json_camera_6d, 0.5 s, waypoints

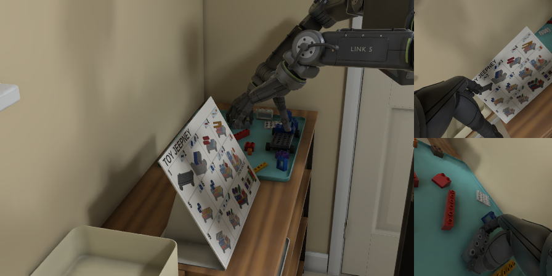R 125 -58 1983, 1 91 41, -99 6 -12, 62, tips 13 4 105, 19 82 107, 5 76 105, -8 34 53, -18 33 48. L 122 -29 1155, 1 91 41, 95 12 -29, 81, tips 13 10 103, 18 -89 104, 3 -90 105, -11 -90 102, -24 -88 86. Base. Camera 1570, -1 -91 -41
{"right": {"position": [0.125, -0.058, 1.983], "rotation": [0.130, 0.410, -0.903, -0.991, 0.061, -0.116], "gripper": 0.062, "thumb": [0.013, 0.004, 0.105], "index": [0.019, 0.082, 0.107], "middle": [0.005, 0.076, 0.105], "ring": [-0.008, 0.034, 0.053], "little": [-0.018, 0.033, 0.048]}, "left": {"position": [0.122, -0.029, 1.155], "rotation": [0.317, -0.394, 0.863, 0.948, 0.120, -0.294], "gripper": 0.081, "thumb": [0.013, 0.010, 0.103], "index": [0.018, -0.089, 0.104], "middle": [0.003, -0.090, 0.105], "ring": [-0.011, -0.090, 0.102], "little": [-0.024, -0.088, 0.086]}, "base": [0.000, 0.000, 0.000]}

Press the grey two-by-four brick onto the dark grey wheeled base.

{"right": {"position": [0.144, -0.098, 1.957], "rotation": [0.075, 0.416, -0.906, -0.997, 0.048, -0.061], "gripper": 0.046, "thumb": [0.013, 0.013, 0.106], "index": [0.019, 0.081, 0.107], "middle": [0.005, 0.068, 0.105], "ring": [-0.008, 0.034, 0.051], "little": [-0.017, 0.033, 0.046]}, "left": {"position": [0.122, -0.029, 1.155], "rotation": [0.317, -0.394, 0.863, 0.948, 0.120, -0.294], "gripper": 0.081, "thumb": [0.013, 0.010, 0.103], "index": [0.018, -0.089, 0.104], "middle": [0.003, -0.090, 0.105], "ring": [-0.011, -0.090, 0.102], "little": [-0.024, -0.088, 0.086]}, "base": [0.000, 0.000, 0.000]}
